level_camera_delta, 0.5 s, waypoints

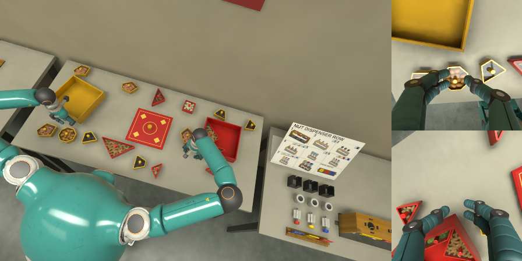R 140 1122 398, -2 100 0, -78 -2 63, 26, tips 0 -22 145, 12 21 147, -12 20 146. L -501 1102 530, 0 100 1, 93 0 -37, 26, tips 0 22 146, 12 -21 146, -12 -20 146. Base. Camera 1208, 13 89 43, 99 -14 0

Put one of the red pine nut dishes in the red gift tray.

R338507431498516497499t500500500i500500500m500500500 L500500500500500500501t500501500i500500500m500500500 B500500500
